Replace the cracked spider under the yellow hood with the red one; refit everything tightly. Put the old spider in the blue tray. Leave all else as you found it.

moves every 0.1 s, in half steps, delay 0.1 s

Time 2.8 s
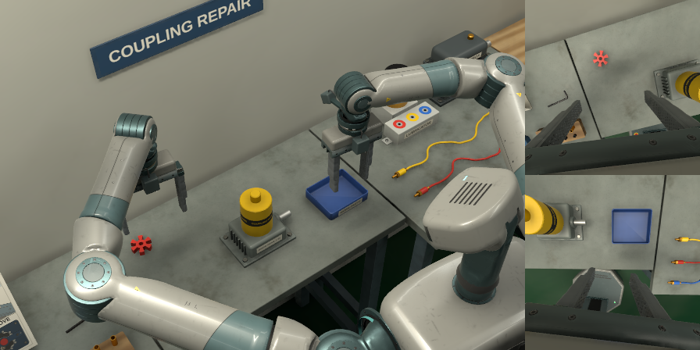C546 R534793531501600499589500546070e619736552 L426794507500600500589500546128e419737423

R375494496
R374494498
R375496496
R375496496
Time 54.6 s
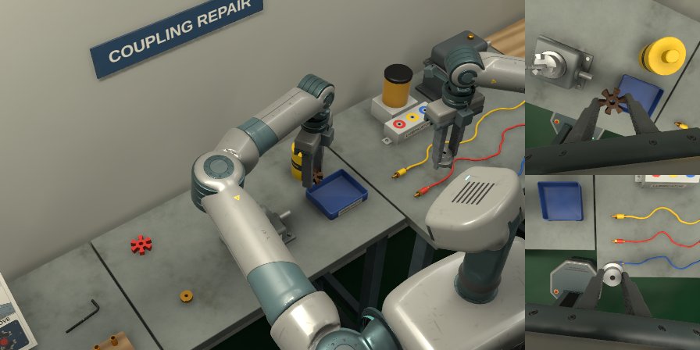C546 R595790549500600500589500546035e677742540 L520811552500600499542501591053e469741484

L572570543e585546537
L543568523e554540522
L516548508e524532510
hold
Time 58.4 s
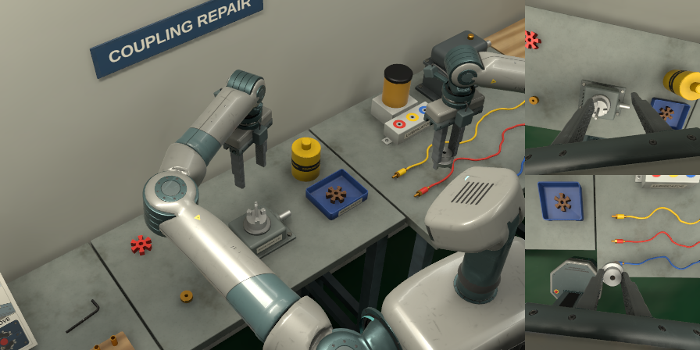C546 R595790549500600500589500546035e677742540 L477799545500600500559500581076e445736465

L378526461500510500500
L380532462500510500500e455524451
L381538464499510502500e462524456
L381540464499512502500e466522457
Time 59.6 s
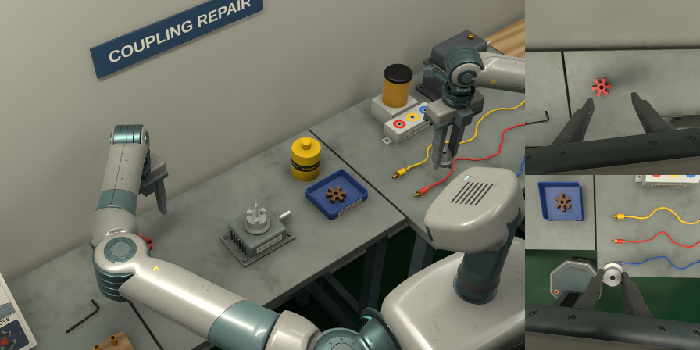C546 R595790548500600500589500546035e677742540 L416818526500600500574500567076e425749441

L485544493
hold
hold
hold
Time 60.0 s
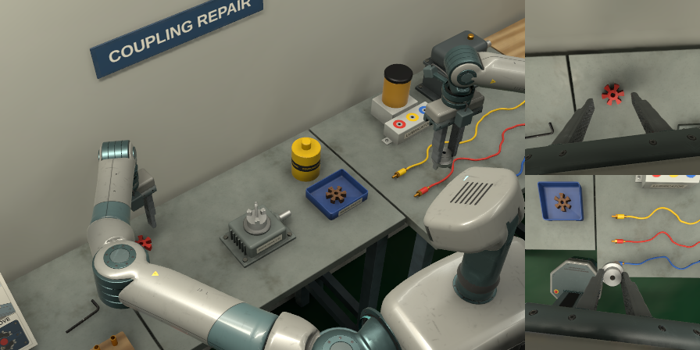C546 R595790549500600500589500546035e677742540 L408828524500600500576500565076e424753440

hold
hold
L503498499
hold
hold
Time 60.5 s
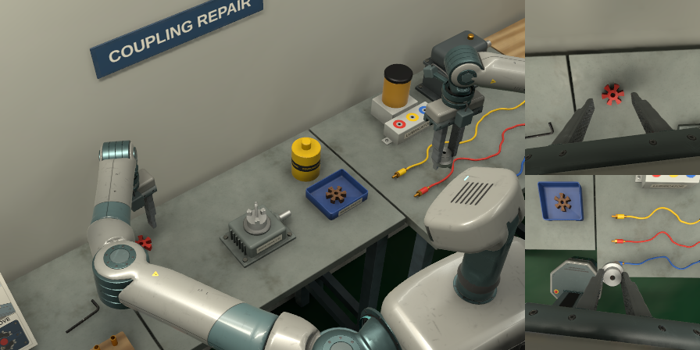C546 R595790549500600500589500546035e677742540 L409828524500600500576500565076e424753440

hold
L503520499500500500492
L503544497
L501564496
L499564497
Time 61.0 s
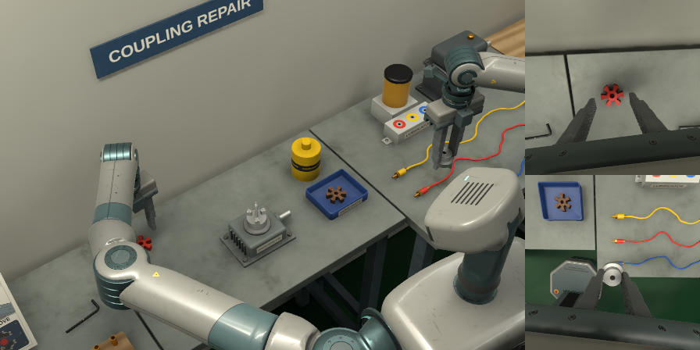C546 R595790548500600500589500546035e677742540 L409831524500600500576500565068e424755440

L501542498
hold
L501502496
L501498496500500500460
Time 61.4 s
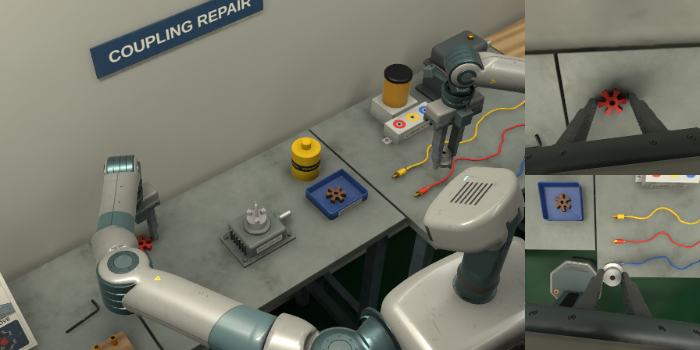C546 R595790549500600500589500546035e677742540 L409840524500600500576500565068e425760441

L501498496500500500460
L501498498500500500460
L501498498500500500490
L501494498500500500490
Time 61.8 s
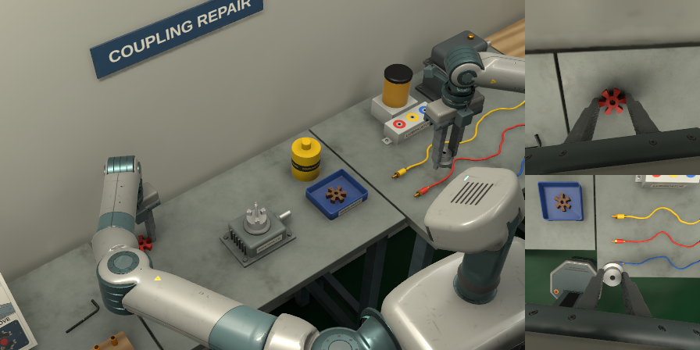C546 R595790548500600500589500546035e677742540 L409840524500600500576500565053e425760441

L503472497500500500490e503482505
L508442496502498501500
L530418499502494501500
L557408500500490500500
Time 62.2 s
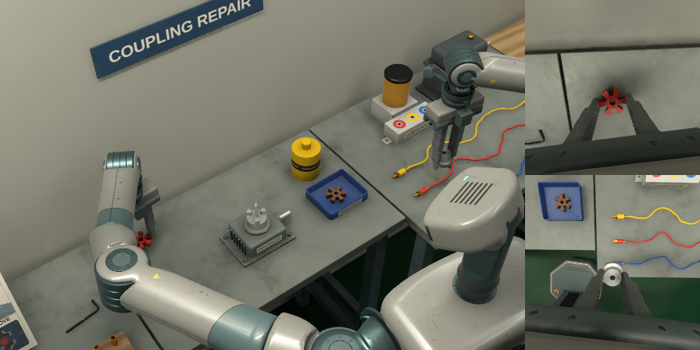C546 R595790549500600500589500546035e677742540 L410834524500600500575500566053e424757440

L586414501498486499500
L604422503498484499500e508460509
L615428503498482499500e511462516
L619430504501482498500e514462522
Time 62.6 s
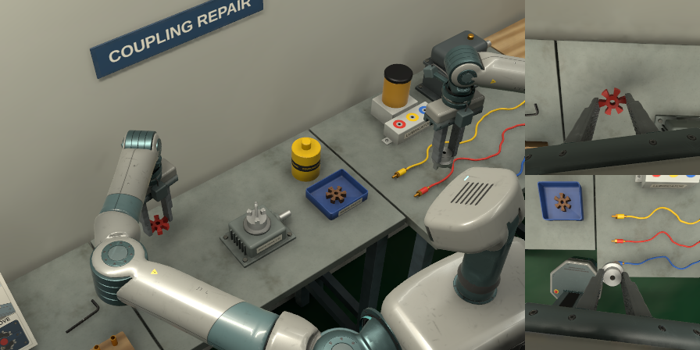C546 R595790548500600500589500546035e677742540 L425820525499600500569500572053e424750439

L621430503501480498500e518462527
L621430503501480498500e521462530
L621432503498480499500e528462537
L621436503499480497500e531462540
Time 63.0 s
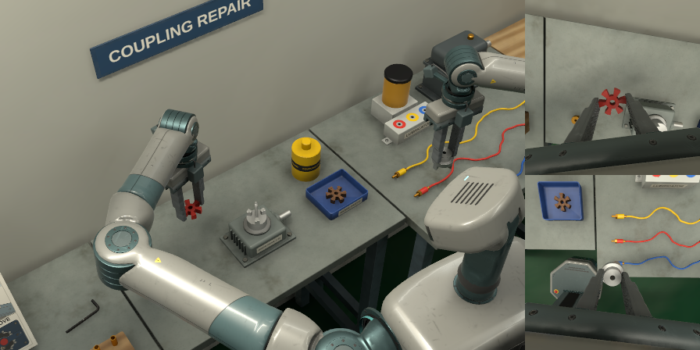C546 R595790549500600500589500546035e677742540 L446807527499600501560500580053e426742442

L625446504499480497500
L628458503501480498500
L628476503500480500500
L618490501500480500500
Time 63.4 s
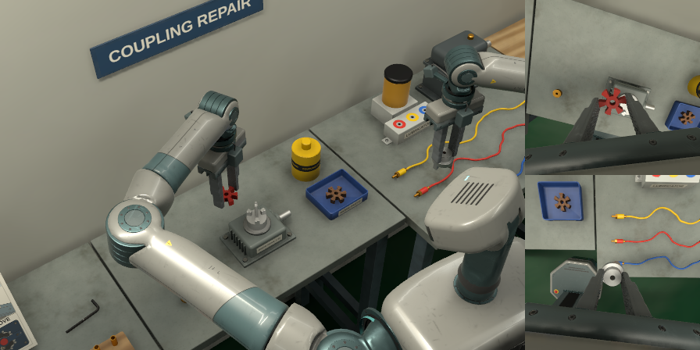C546 R595790549500600500589500546035e677742540 L468799528500600500549500587053e432736449

L586514501501486498500
L549532499501492498500
L518532497
hold
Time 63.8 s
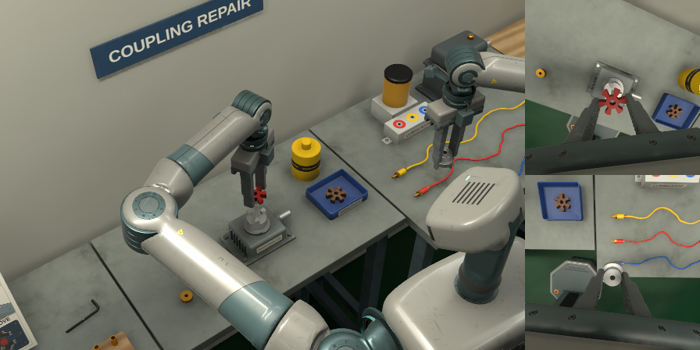C546 R596790549500600500589500546035e677742540 L482801529500600500542500591053e437735456

hold
hold
hold
L499506497
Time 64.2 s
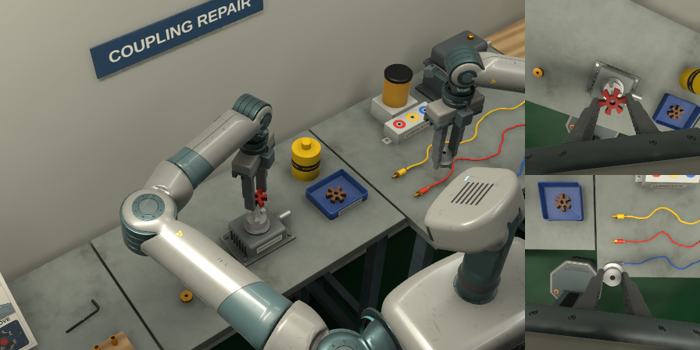C546 R595790549500600500589500546035e677742540 L483803529500600500542500591053e437737457

L499516497
L499526497e499510502
L499532497
L499540497
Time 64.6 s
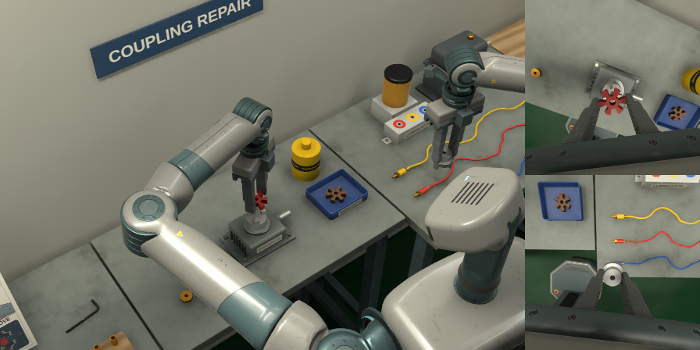C546 R595790549500600500589500546035e677742540 L483806529500600500542500591053e437738457

L499548497
L499544497
L499532497
L499522497
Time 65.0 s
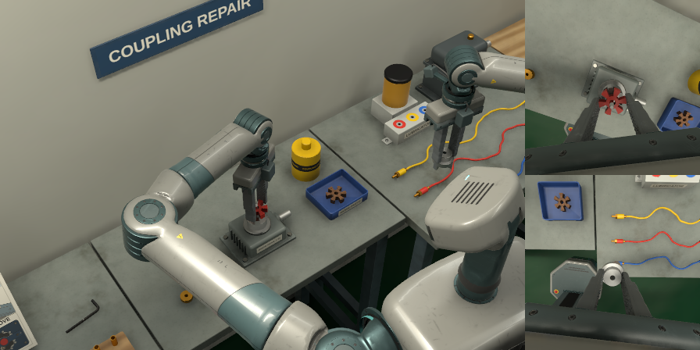C546 R595790549500600500589500546035e677742540 L482814529500600500542500591053e436742457

L499518496
L501520498
L501524498
hold
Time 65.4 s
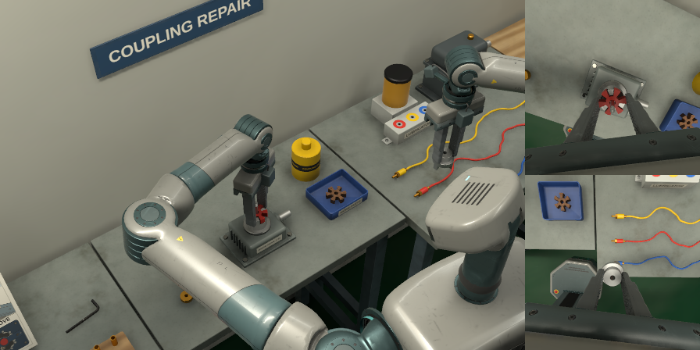C546 R595790548500600500589500546035e677742540 L482818529500600500542500591053e436744457

L501504498
hold
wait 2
L499498497
hold
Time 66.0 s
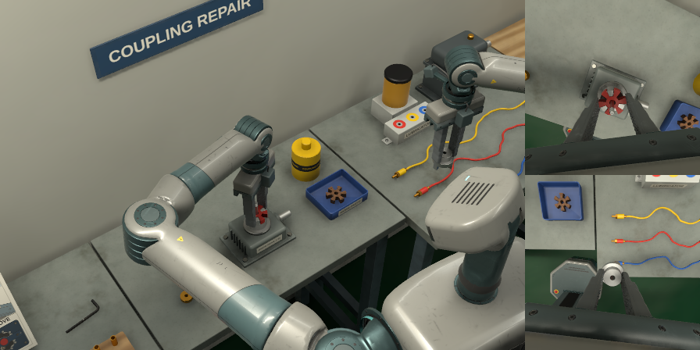C546 R595790548500600500589500546035e677742540 L482818529500600500542500591053e436745458

hold
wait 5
L499498497500500500513
hold
hold
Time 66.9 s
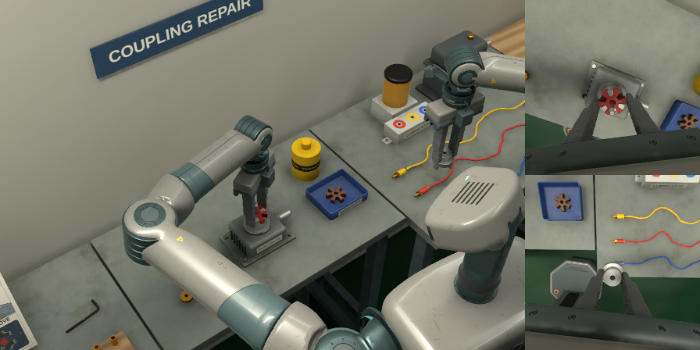C546 R595790549500600500589500546035e677742540 L482818529500600500542500591054e436745458

hold
R493496496 L501492496
R473496491 L501472496
R445496488 L501446498
R411498483 L499420497
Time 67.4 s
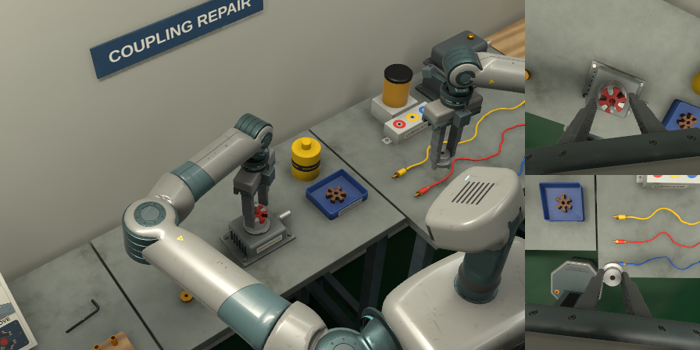C546 R593790548500600500589500546035e676742540 L483816529500600500542500591066e436744458

R387498479 L494408492500498500490
R373498476e377488545 L479420476500490500500
R369498475e371486539 L461442458500480500500
R367498475e367484532 L444470441500468500500
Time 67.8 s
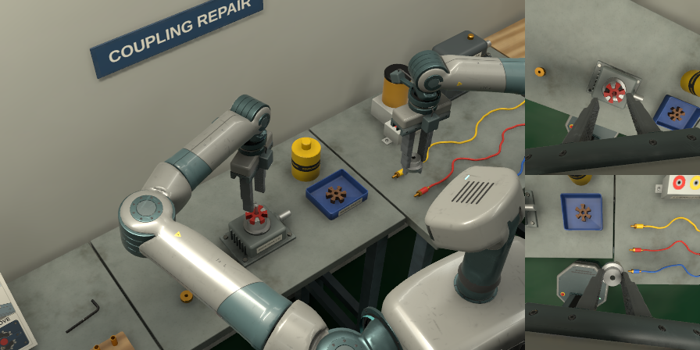C546 R574791545500600500589500546035e659740547 L481802527500600500539500592056e436737456

R367498475e365488525 L437490430500460500500
R367498475e370490518 L432508427500456500500
R369498475e366492510 L429520423500454500500
R369500475e370494503 L429532423500454500500
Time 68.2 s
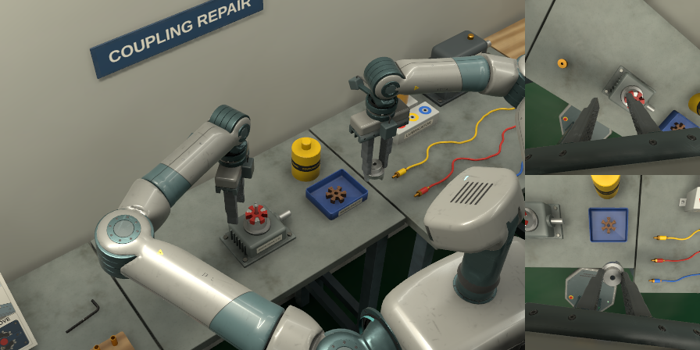C546 R550791540501600499589500546035e635738552 L470800515500600500516500599056e428735444

R370500478e368496496 L429542423500456500500
R370500478e371494489 L430550424500456500500
R370498478 L430554424500456500500
R371498476 L430558424498454499500e468530413
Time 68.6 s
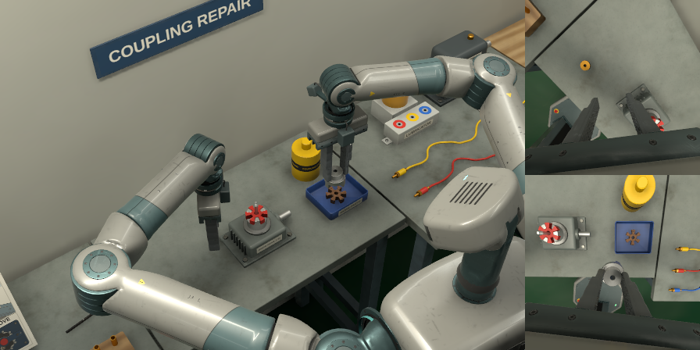C546 R527792536501600499589500546035e612736551 L457808502500600501488499599056e420739427

R373498476 L430558424498456499500
R372498478 L434560427500456500500
R372498478 L442562434500460500500
R374498479 L460566455500472500500
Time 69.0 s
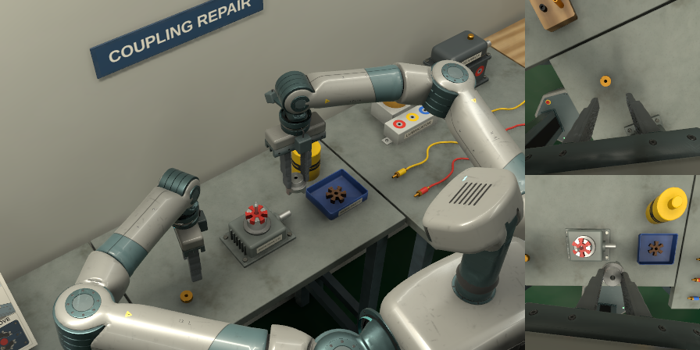C546 R503792532501600499589500546035e589736545 L444819489500600500462500592056e415745411

R384502480 L479564476
R414512486 L495544490
R448524493
R478534497
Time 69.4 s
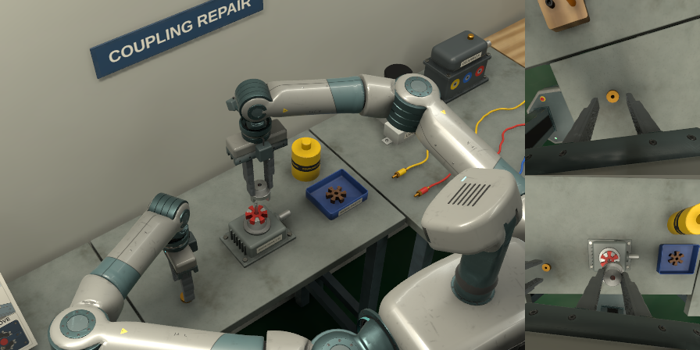C546 R484794528501600499589499546035e569736535 L440830484501600500454500589056e413751404

R496536499
R503524499
hold
hold
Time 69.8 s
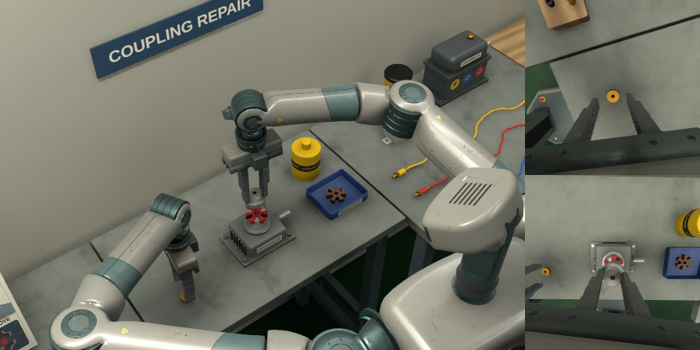C546 R482800528500600500589500546035e567740534 L440830484500600500454500589056e413751404

hold
R504496499
hold
hold
R504496499 L504498501
